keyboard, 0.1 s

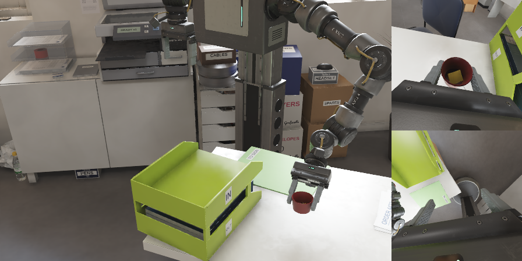R -74 419 1336, 0 100 0, -74 0 67, 110. L 278 758 967, -44 50 -75, -87 0 50, 61. Camera 845, -2 46 89, 100 4 0

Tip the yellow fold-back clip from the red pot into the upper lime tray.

L> x10
